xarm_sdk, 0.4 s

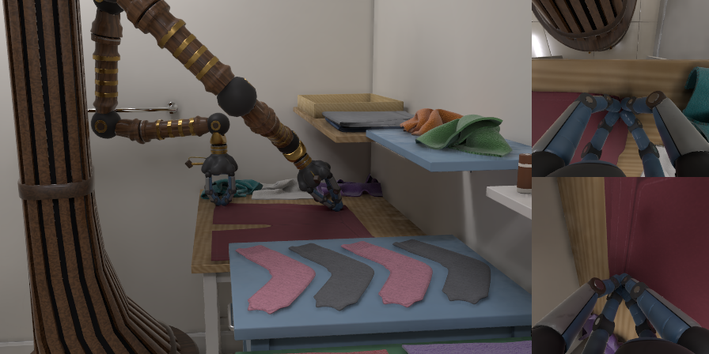R 789 -57 766, 59 -10 -80, -44 79 -43, 2, tips 0 -9 181, 10 -1 184, -3 13 178, -7 2 183. L 419 136 758, 0 0 -100, -57 82 0, 9, tips 0 14 174, 11 -1 171, 1 -14 173, -12 1 172. Camera 45 -1943 1282, 25 95 -20, 97 -26 -1
right.set_servo_cartesian([788.8, -57.1, 766.2, -151.9, 25.3, -138.2])
right.set_gripper_position(10)
right.move_thumb(0.0, -8.9, 181.2)
right.move_index(10.2, -1.0, 183.7)
right.move_middle(-3.0, 12.9, 177.9)
right.move_ring(-7.5, 1.9, 182.6)
left.set_servo_cartesian([419.1, 136.0, 757.7, -179.8, 0.1, -144.9])
left.set_gripper_position(38)
left.move_thumb(0.0, 14.5, 174.1)
left.move_index(11.1, -0.6, 171.5)
left.move_middle(0.6, -13.9, 172.9)
left.move_ring(-11.9, 0.9, 171.8)

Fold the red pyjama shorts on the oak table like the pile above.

right.set_servo_cartesian([788.7, -68.5, 772.4, -150.7, 26.0, -137.7])
right.set_gripper_position(0)
right.move_thumb(0.0, 22.6, 158.9)
right.move_index(-37.7, -0.1, 148.6)
right.move_middle(0.0, -22.3, 151.3)
right.move_ring(39.5, -0.2, 148.4)
left.set_servo_cartesian([417.1, 119.4, 780.3, -178.4, 1.1, -144.9])
left.set_gripper_position(0)
left.move_thumb(0.0, -1.1, 164.0)
left.move_index(-8.8, 0.3, 157.4)
left.move_middle(0.0, 9.5, 156.8)
left.move_ring(8.4, -0.3, 157.5)
